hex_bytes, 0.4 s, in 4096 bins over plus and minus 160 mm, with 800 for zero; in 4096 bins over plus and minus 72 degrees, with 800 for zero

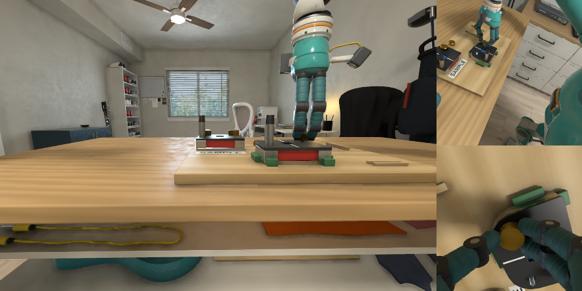R 155 24 314, 0 100 1, -30 1 -95, 16, tips 0 -17 146, 12 16 146, -12 18 146. L -222 -234 165, 88 46 12, 27 -27 -93, 126, tips 0 75 145, 12 -74 147, -12 -74 147. Base. Camera 88, 0 17 99, 100 0 0

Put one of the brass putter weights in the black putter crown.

7FE80980B8038066F5D3F80078581F80085B816800867817800800800800800800000800800800800800800800800800800800800
